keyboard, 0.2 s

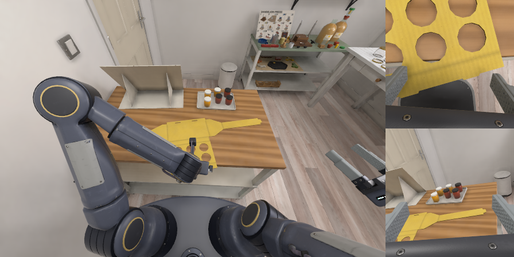R 420 338 181, -29 7 95, 94 20 28, 110. L 18 585 246, 15 91 40, 98 -9 -19, 110. Base. Head 0 52. Camera 629, 0 79 62, 100 0 0

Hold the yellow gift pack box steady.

L> a7 f1 s9 q2 j2
